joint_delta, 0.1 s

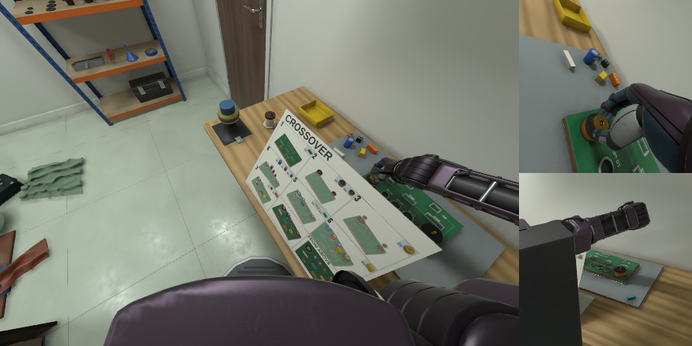R joints 102 85 -131 115 36 -49 80, 423 -395 65, 0 1 -100, 92 -39 0, 18, tips 12 24 104, 21 55 105, 6 55 105, -8 33 52, -18 33 48. Torso joints 663. Base. Camera 119 -4 570, 54 0 -84, 0 -100 0

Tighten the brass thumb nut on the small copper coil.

R459433539519504307758483t504528487i497482494m499484493r500500499l501500499 T497 B500500500
